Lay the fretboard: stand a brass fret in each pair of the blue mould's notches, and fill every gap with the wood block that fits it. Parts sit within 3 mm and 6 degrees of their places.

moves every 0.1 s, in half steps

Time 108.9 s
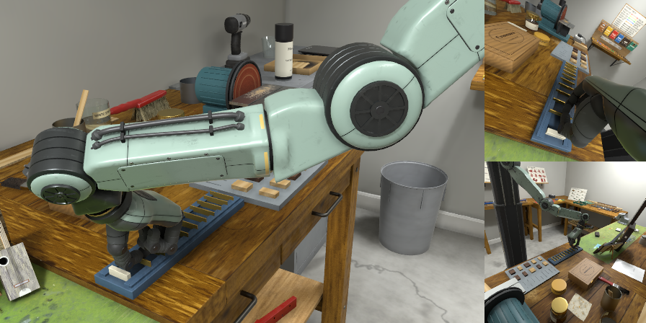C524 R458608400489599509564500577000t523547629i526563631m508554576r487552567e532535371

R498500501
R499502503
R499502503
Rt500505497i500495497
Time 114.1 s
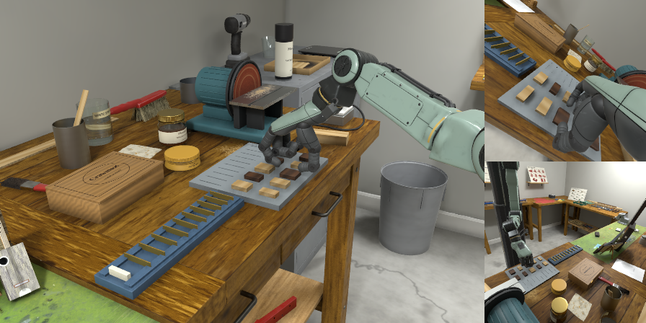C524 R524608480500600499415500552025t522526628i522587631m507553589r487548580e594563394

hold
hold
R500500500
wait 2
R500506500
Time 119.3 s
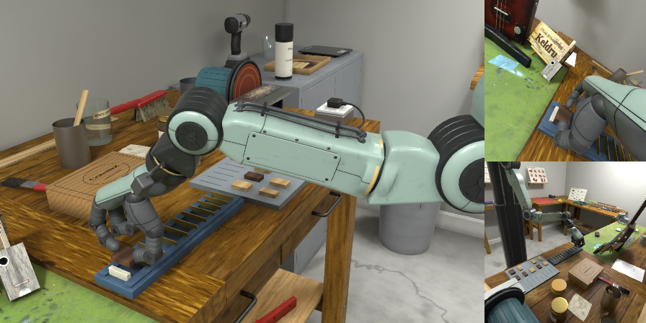C524 R453604397496600493415500553019t523530629i523581631m508554576r487551567e568559378

R497508499
hold
hold
hold
hold
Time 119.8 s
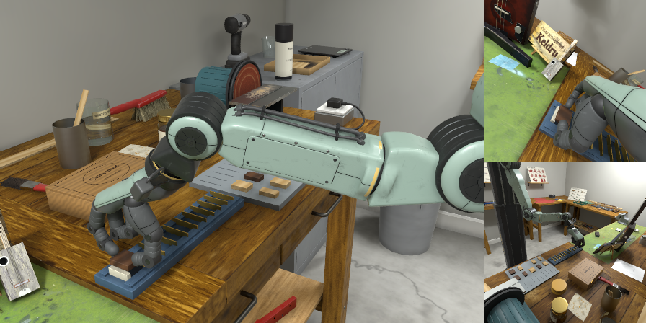C524 R453606397495600492415500553019t523530629i523581631m508554576r487551567e568559378

hold
hold
R504502502495500503500
R507504505490502506500
R505506504491502505500
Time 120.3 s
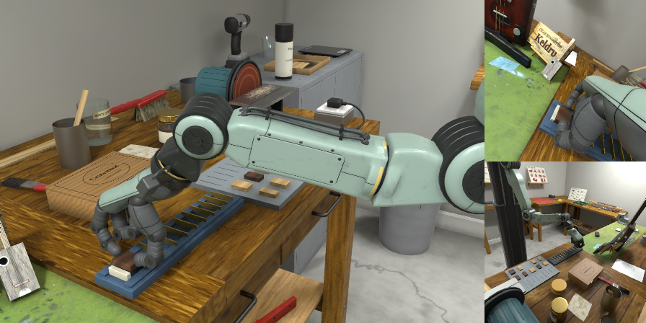C524 R453606397492599488415500553019t523530629i523581631m508554576r487551567e570559378

R501506502
R502506503
R503504505501500497500
R499508503505500488500
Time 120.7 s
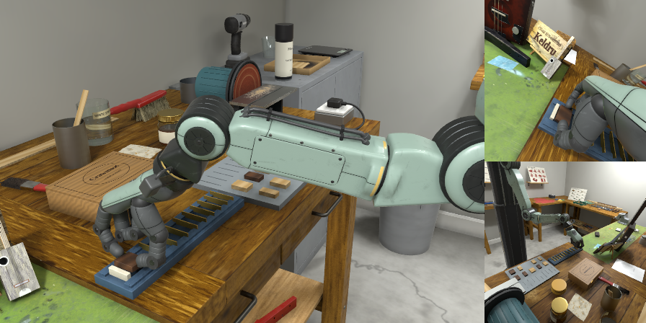C524 R454607398494599488415502553019t523530629i523581631m508554576r487551567e570559379

R496510500509500479500
R496506500507500484500
R496504500
R500506500503500505500
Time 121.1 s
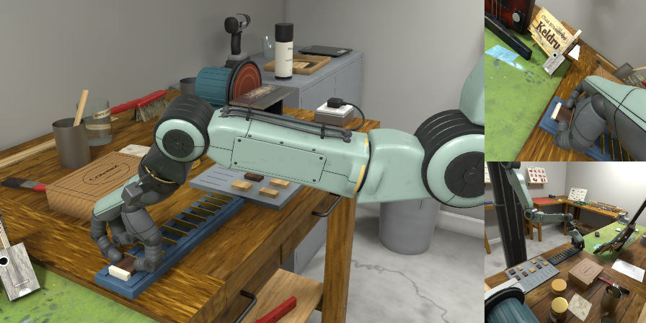C524 R453609398502600492416507553019t523530629i523581631m508554576r487551567e565557379

R502506499507500512500
R502506499505500509500
R502504499502500503500
hold
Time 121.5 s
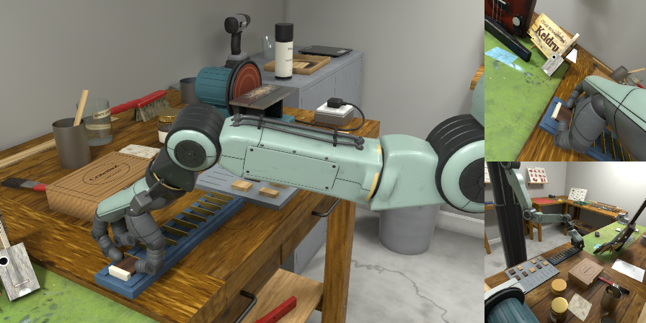C524 R453609398497600495416500554019t523530629i523581631m508554576r487551567e568559378

hold
R500500500
hold
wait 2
Rt500505498i500494498
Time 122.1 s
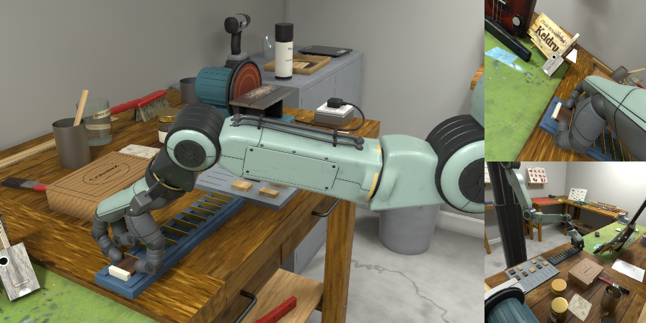C524 R453609398497600495416500554019t523530629i523581631m508554576r487551567e568559378

R500502500t500501500i500499500
Rt500499500i500501500
hold
Rt500498500i500502500
R500502500t500498500
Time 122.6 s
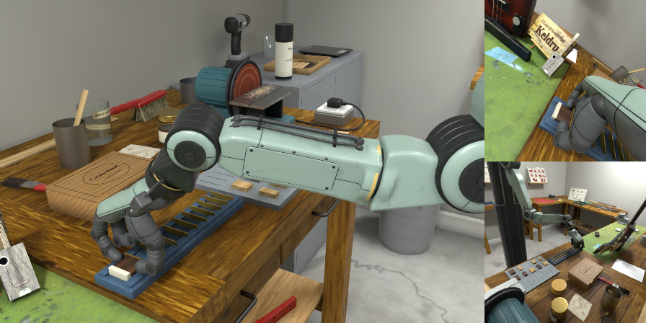C524 R453610398497600495416500554020t522529629i523582631m508554576r487551567e568559378

Rt500496500i500504500
Rt500497500i499505500m500500501r500499501
hold
Rr500500501
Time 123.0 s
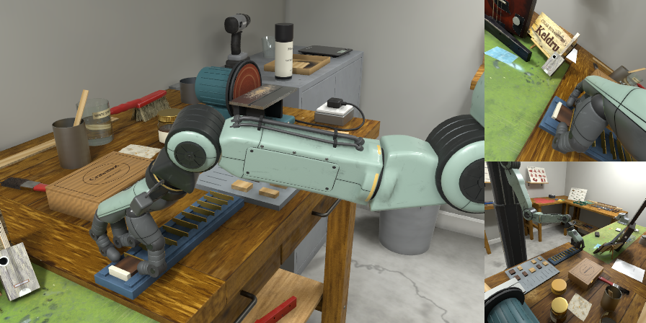C524 R453610398497600495416500554027t522525629i522587631m508554577r487551568e568559378

Ri500502500
hold
R500498500
R500494500
R500490500i500499500m500499504r500499503
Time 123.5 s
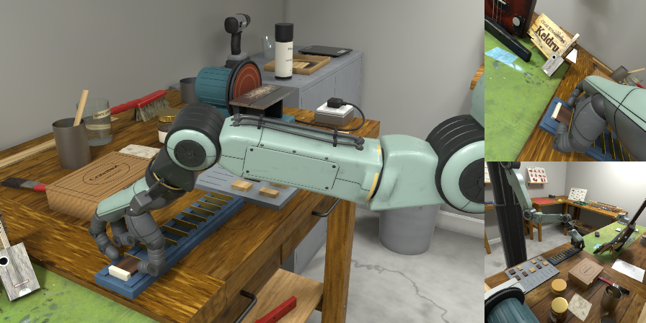C524 R453609398497600495416500554027t522525629i522589631m508554577r487551568e568559378

R500484500t500501500i500498500m500499507r500499506
R503478505m500500507r500499506
R510476517m500500507r500499506
R523482535m500500505r500499505
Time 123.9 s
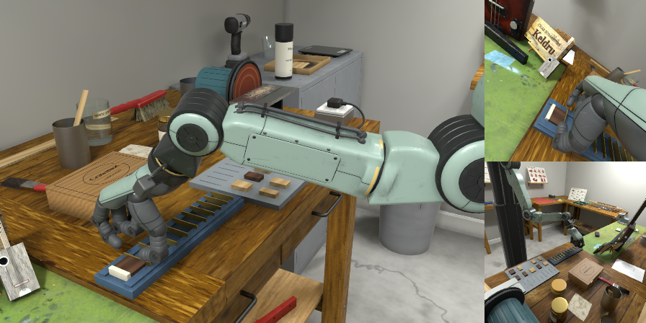C524 R455604401497600495416500554025t522526629i522587631m508553587r487549576e568559378

R538490559m500500504r500499504
R550496580502500499500m500500502
R557500587
R556500590502498499500
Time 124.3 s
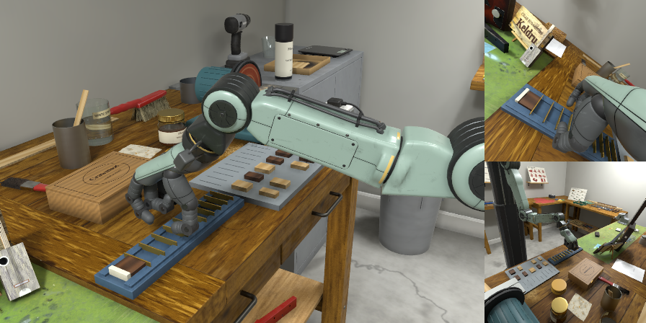C524 R466604418497600496415500553025t522526629i522587631m508553589r487548579e575561382

R557502592
R556500590503500498500
R558500589
R558500589
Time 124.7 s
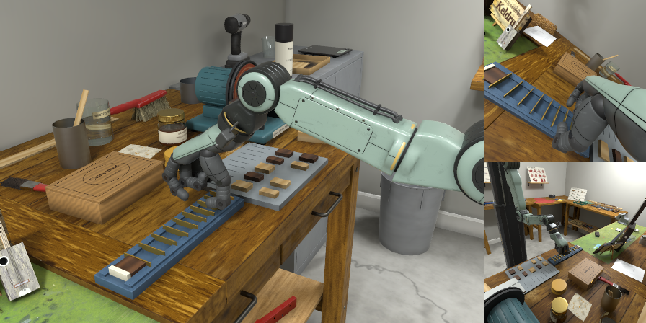C524 R477604436498600497415500553025t522526629i522587631m508553589r487548579e581562386

R556500590502500496500
R556500590
R556500590503500498500
R556500590
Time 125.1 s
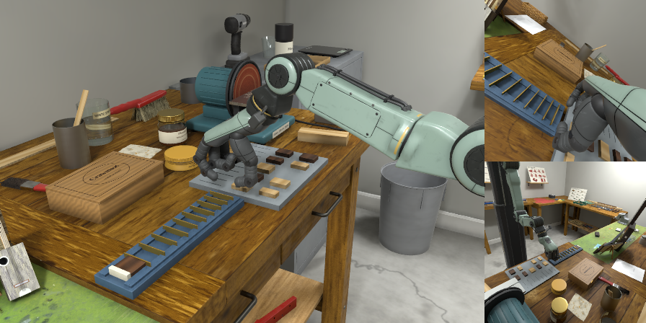C524 R492604459499600498415500552025t522526629i522587631m508553589r487548579e584562391

R556500590
R558500589503500498500
R558500589
R552502583
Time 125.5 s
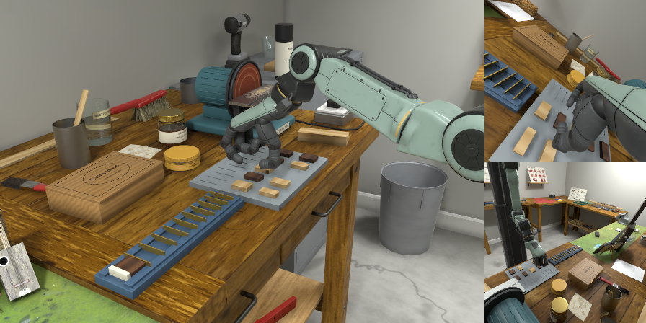C524 R504604479500600499415500552025t522526629i522587631m508553589r487548579e584560399

R544504569
R531508549
R517514525
R505516509
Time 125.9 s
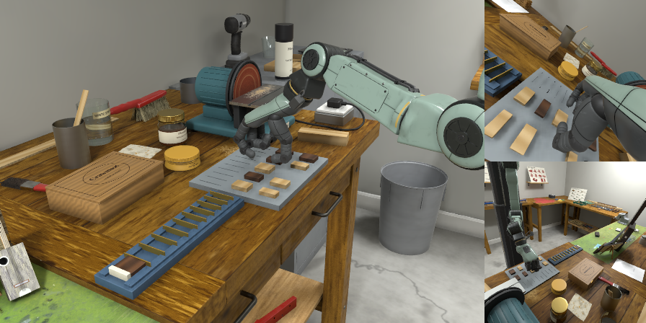C524 R510606488500600499415500552025t522526629i522587631m508553589r487548579e585558405

R500514500
R500506500
hold
hold
hold
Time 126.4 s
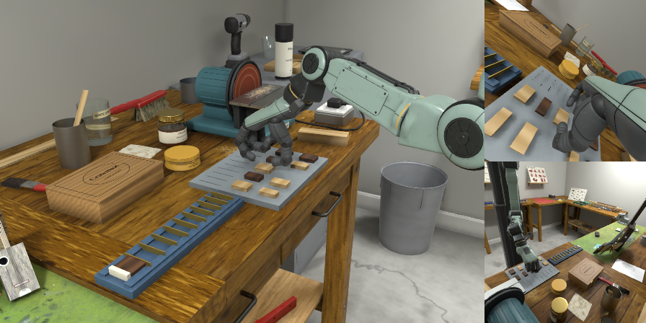C524 R510608488500600500415500552025t522526629i522587631m508553589r487548579e585559405

R501508497
R503516498
R503516498
R502510499
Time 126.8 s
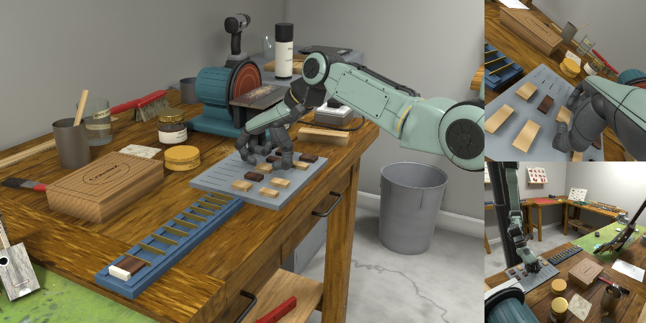C524 R511610488500600500415500552025t522526629i522587631m508553589r487548579e585559404

R500504500
hold
Rt500502500i500498500
Rt500505500i501495500
Rt500509500i501492500
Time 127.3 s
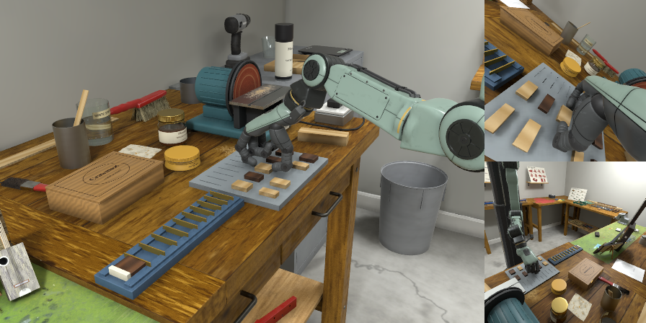C524 R511611488500600500415500552022t522528629i523585631m508553589r487548579e585559404

Rt500509500i501495500
Rt500499499i500499499
Rt500500498i500496498m500500498r500500498
Rm500500496r500500497
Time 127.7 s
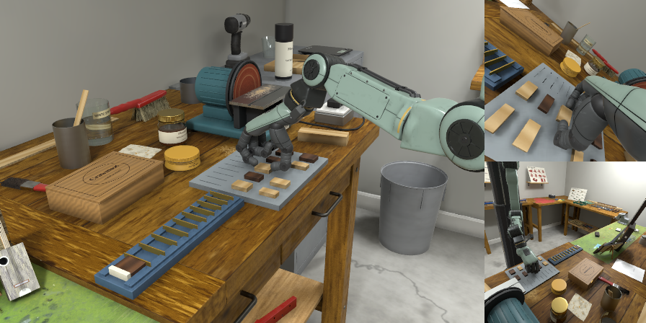C524 R511611488500600500415500552018t522530629i523582630m508553589r487549579e585559404

Rt501504499i501495499r500500496
Rt501505498i501494498m500500496r500500496
Rt501506498i501493498m500500496r500500497
R500500500t500507498m500500496r500501497
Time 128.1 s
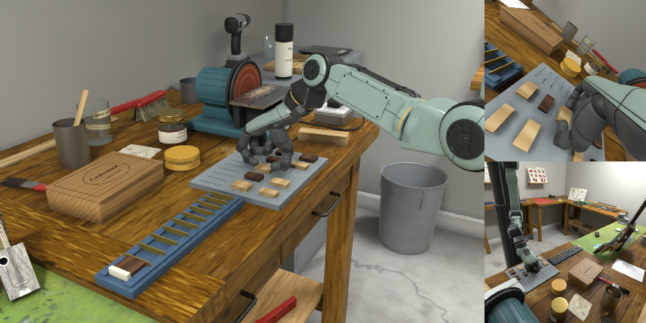C524 R511611488500600500415500552018t523530629i523581630m508553584r487549574e585559404

R500492500i501492498m500500496r500501497
R500480500t500508497i501491497m500500497r500501497
R497466495t500509497m500500497r500501497
R488462484t501510496i502490496m500501497
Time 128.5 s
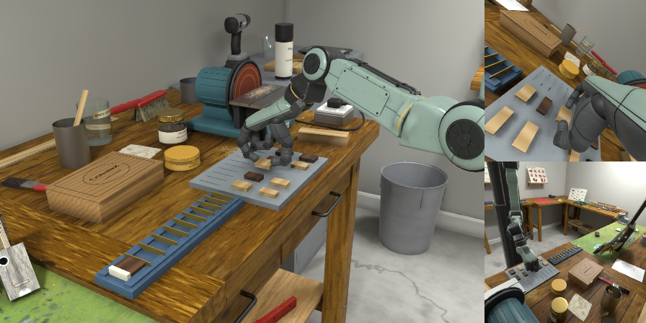C524 R510606487500600500415500552018t523530629i523581631m508553579r487550570e585559404

R471472457r500501498
R456486431498500501500
R448496417497500502500
R447500415
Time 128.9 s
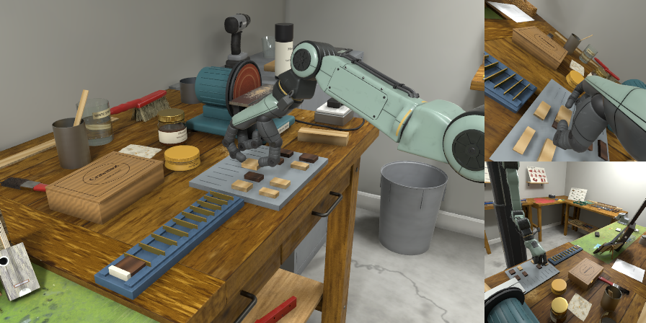C524 R502602474499600499415500553019t523530629i523581631m508554577r487551568e585561398

R446500418497500502500
R446502418
R446500418497500502500
R448500417495500503500
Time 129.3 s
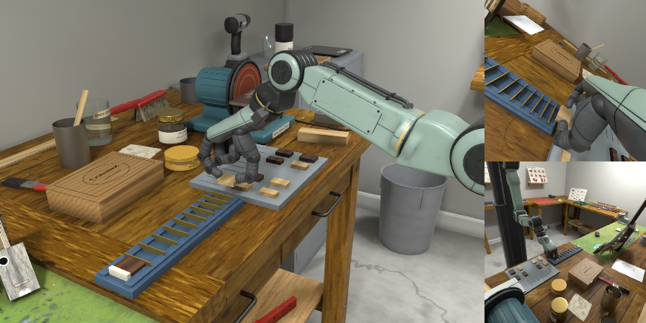C524 R490603455498600497415500553019t523530629i523581631m508554577r487551568e584562391

R447500415
R447500415497498502500
R446500418495498503500
R446500418
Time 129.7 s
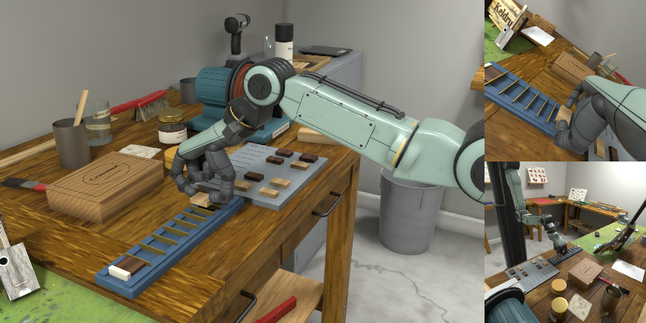C524 R479603439497600495415500552019t523530629i523581631m508554577r487551568e581562386

R446498418498500504500
R448500417498500504500
R448500417497500502500
R449500419
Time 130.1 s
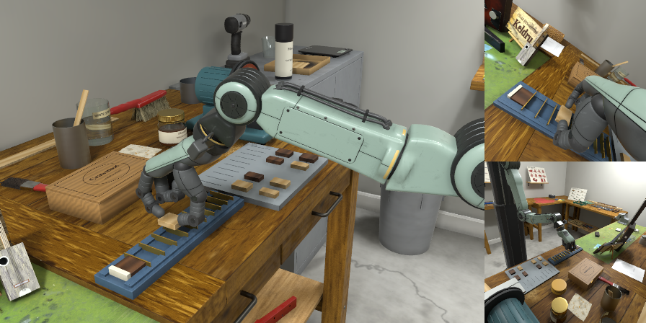C524 R467603420495600493415500553019t523530629i523581631m508554577r487551568e577561383

R455500429
R465504444
R478510466
R488512484
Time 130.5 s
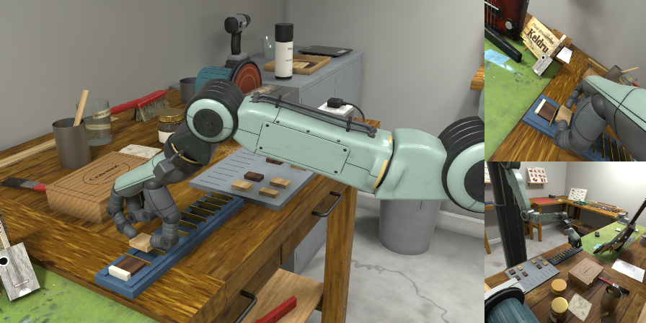C524 R458604405495600492415500553019t523530629i523581631m508554577r487551568e572560380

R497510495
R500508500
hold
hold
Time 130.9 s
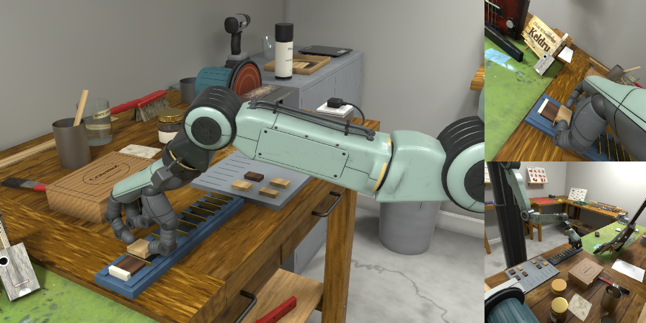C524 R457606405495600492415500552019t523530629i523581631m508554577r487551568e572560380

hold
hold
R500500500t499510497m500500499r500501499
hold
hold
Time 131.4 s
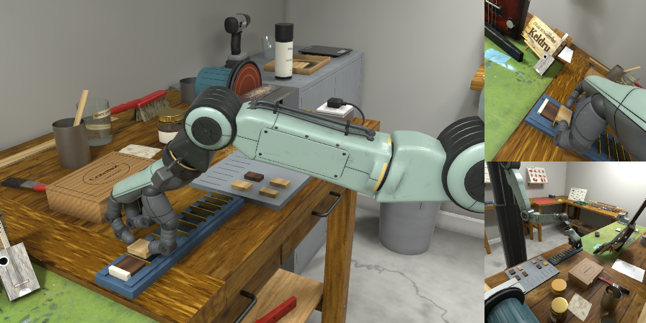C524 R457606405495600492415500552018t522530629i523581631m508554576r487552567e572560380

R503500501493500504500
R504500502486500508500
R503500505486500508500
R502500503488500507500
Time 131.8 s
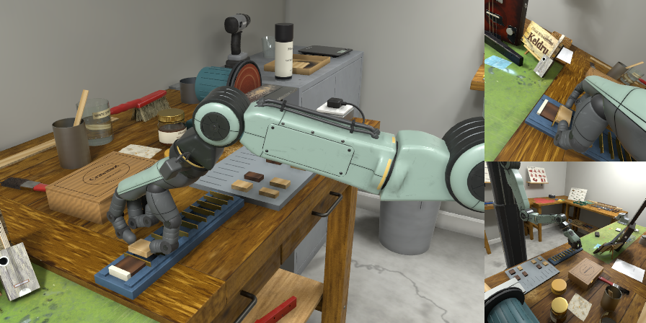C524 R458606405490598484415500552018t522530630i523581631m508554576r487552567e574561381

R503502501
R502504499
R500506500
R500508500
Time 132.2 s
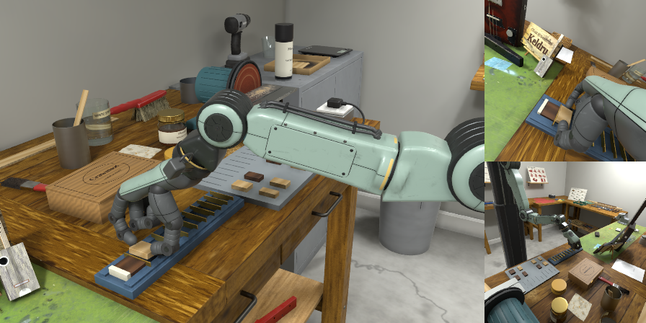C524 R458607405489598482415500552018t522530630i523581631m508554576r487552567e575561381

R502506503
R503504505
R501506502505500488500
R497510499509500479500
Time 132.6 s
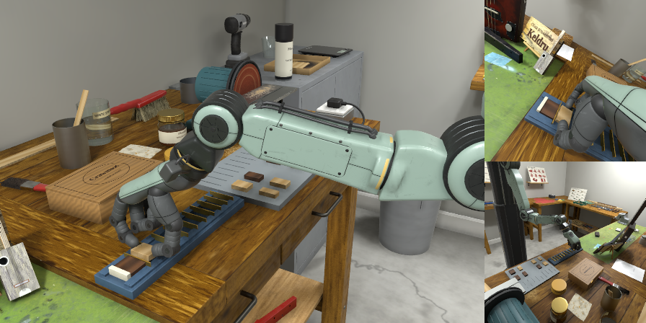C524 R458608405495599484415504552018t522530630i523581631m508554576r487552567e573560381

R494508501507498484500
R494504501
R498506501506500506500
R502508499507500512500
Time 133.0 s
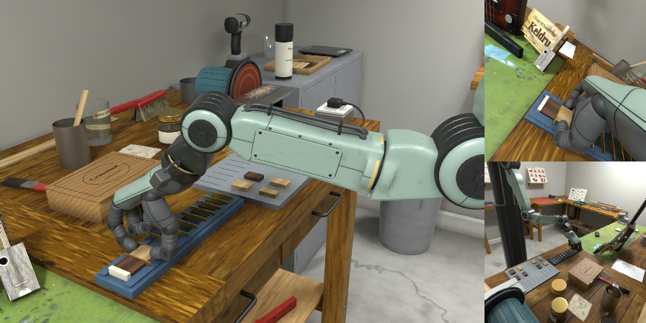C524 R457609405497599489415503552019t522530630i523581631m508554576r487552567e570559381

R503504498505500509500
R502504499
hold
hold
R500500500
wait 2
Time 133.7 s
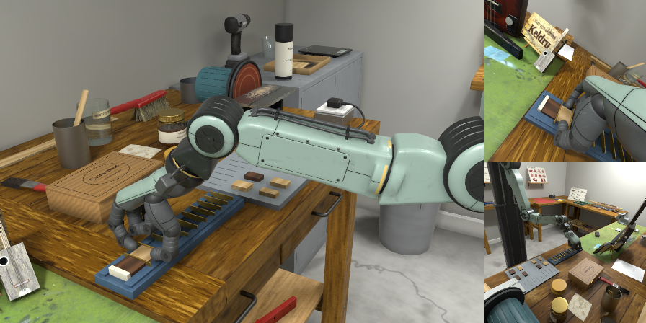C524 R457609405494599490415500552019t522530630i523581631m508554576r487552567e573560380

hold
Rt501508497i501491497
R500502500t500504499i500496499
R500504500t500499500i500501500
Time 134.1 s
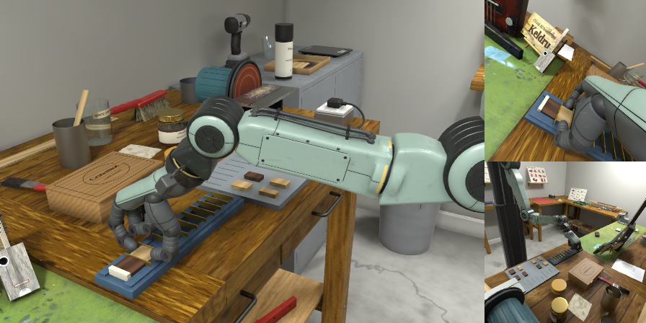C524 R457609405494599490415500552019t522530630i523581631m508554576r487552567e573560380

hold
Rt500499500
Rt500498500i500502500
Rt500497500i500503500
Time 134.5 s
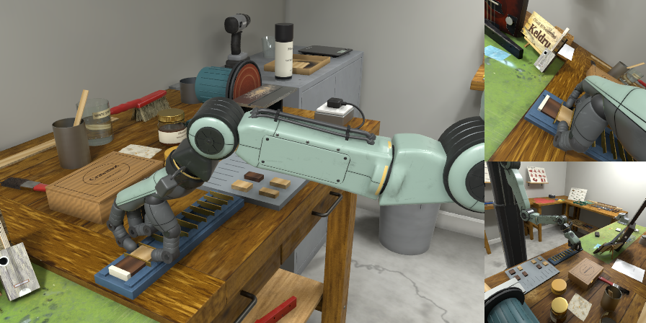C524 R457610405494599490415500552021t522528629i523583631m508554576r487552567e573560380

Rt500494501i500505500
Rt500495500
Rt500496500i500502500
hold
Rt500501500
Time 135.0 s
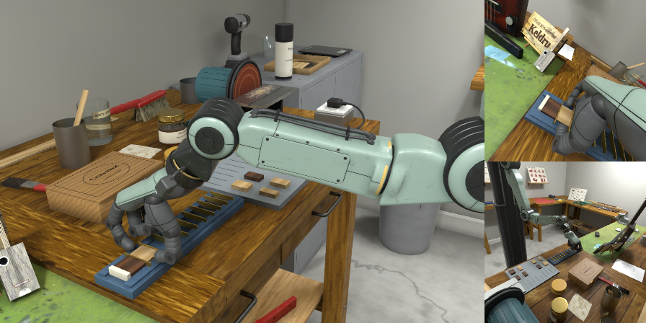C524 R457610405494599490415500552029t522522629i523587631m508554576r487552567e573560380

Rt500502499i499500499m500499514r500496513
R500496500t500501500i499498499r500496512
R500492500t500502500i499500500
R500486500
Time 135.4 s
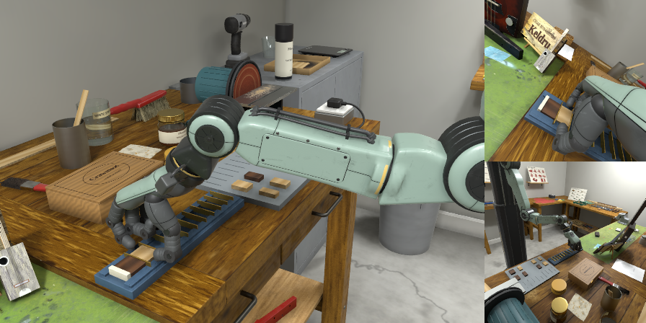C524 R458609405494599490415500552026t522525629i522586630m508553590r487548579e573560380

R501480502
R509478511
R520478523
R537484544
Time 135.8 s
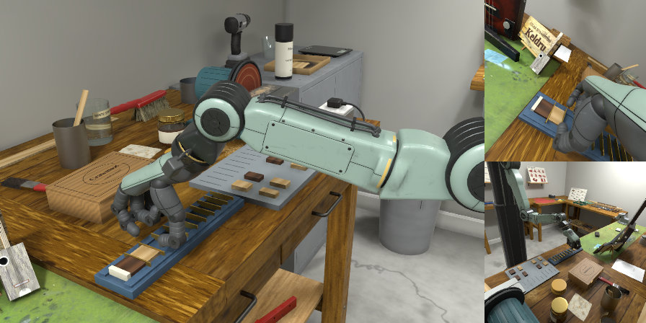C524 R460604408494599490415500552026t522525629i522587631m508553590r487548579e574561381

R553494564502500499500
R563500574
R564500576502500499500
R564502576503500498500
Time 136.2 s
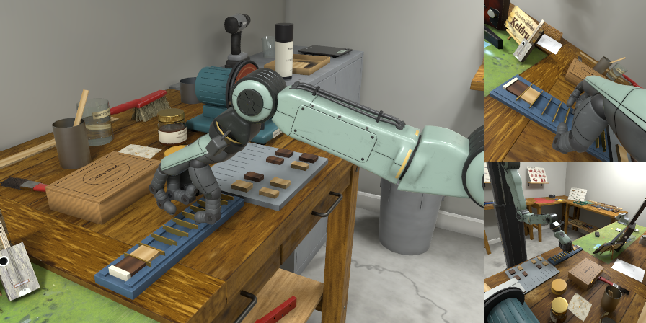C524 R474604426494599491415499552026t522525629i522587631m508553590r487548579e582563383

R564502576502500496500
R564502576502500496500
R564500576505500497500
R565500578
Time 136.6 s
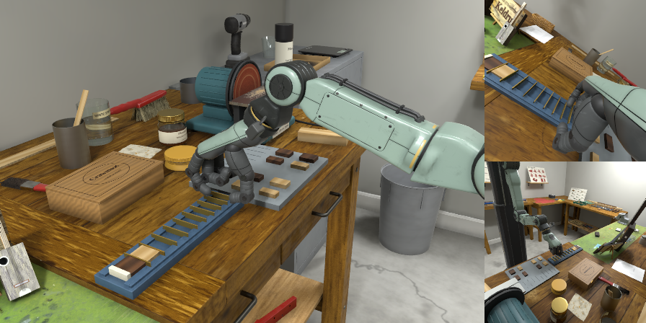C524 R489604443496600494415500552026t522525629i522587631m508553590r487548579e588564385

R563500577503502498500
R563500577504502495500
R564500576504500495500
R564500576
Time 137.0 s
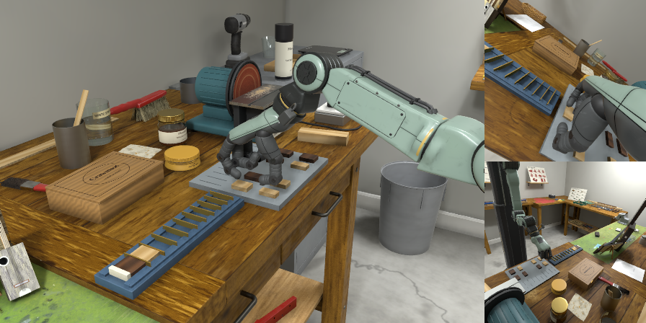C524 R502604458498600496415500552026t522525629i522587631m508553590r487548579e590563388

R565500578503500498500
R565500578
R564502576503500498500
R563500577
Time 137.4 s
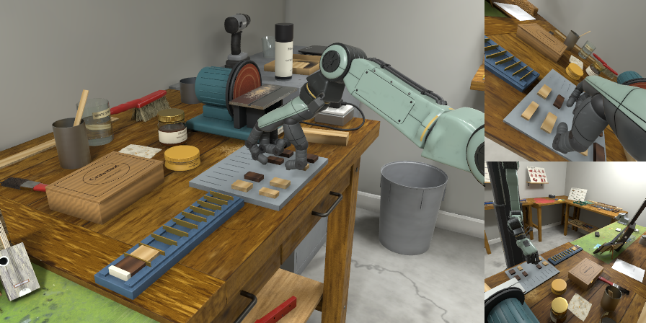C524 R518604478498600498415499552026t522525629i522587631m508553590r487548579e591563394

R564500576502500496500
R564500576502502496500
R563500574
R557502567502500499500
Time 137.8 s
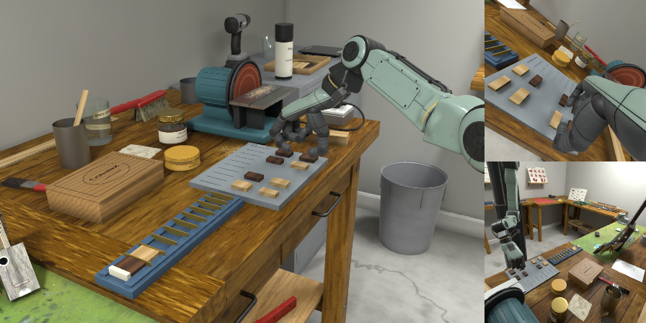C524 R532604494499600499415500552026t522525629i522587631m508553590r487548579e592560403

R545506555
R528512532
R511516515
R502516503
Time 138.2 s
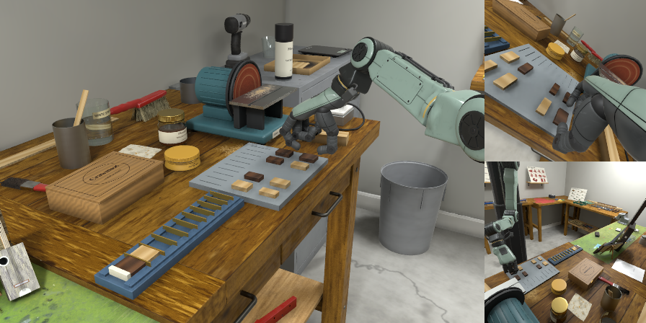C524 R537607501499600499415500552026t522525629i522587631m508553590r487548579e593559409

R500510500
hold
hold
hold
R501508497502500499500
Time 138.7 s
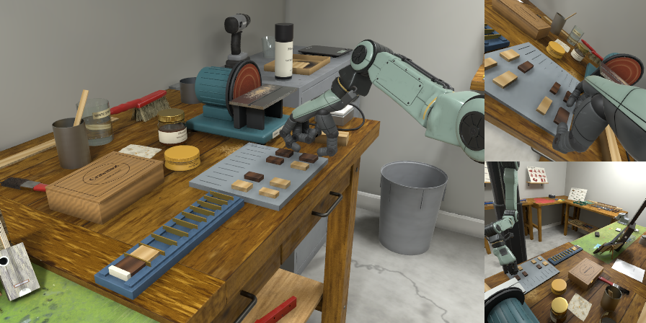C524 R537608501500600499415500552026t522525629i522587631m508553590r487548579e593559408

R500514496
R501514497502500499500
R500508500
hold
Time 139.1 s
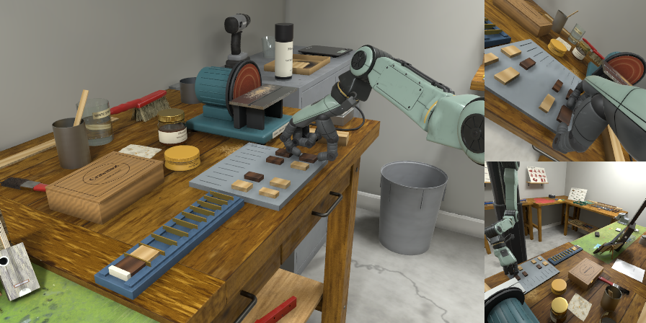C524 R538611500500600501415500552026t522525629i522587631m508553590r487548579e593559407

hold
R500500500t500502500i500498500
Rt501505500i501495500
Rt500509500i501491500
Rt500510500i500495500
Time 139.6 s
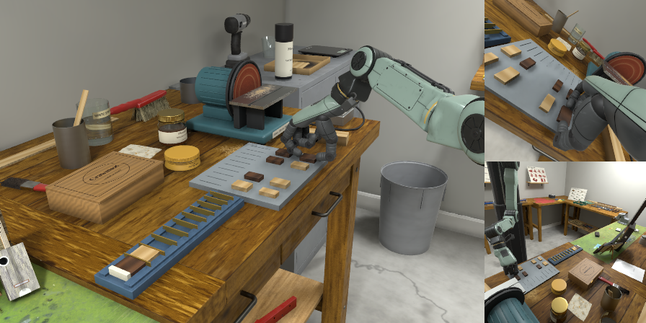C524 R538611500500600501415500552019t522530629i523582631m508553590r487548579e593559407

Rt500499499i500499499
Rt501500498i501496498m500500498r500501499
Ri501495498m500499496r500501497
Rt501503499r500500497
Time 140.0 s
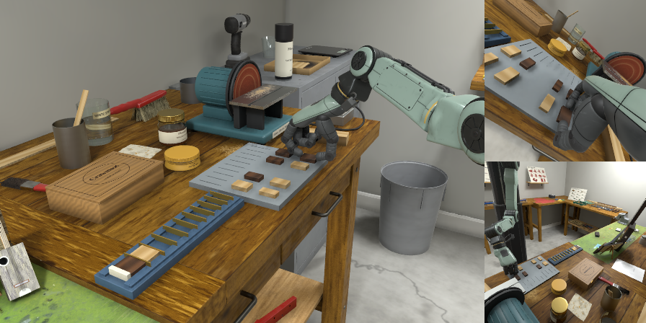C524 R538611500500600501415500552019t522529629i523581630m508553589r487549578e593559407

Rt500504499i500495499m500500496r500500496
Rt500505498i501494498m500500496
R498500501t500506498i501493498m500500496r500501497
R498492501m500500497r500501497
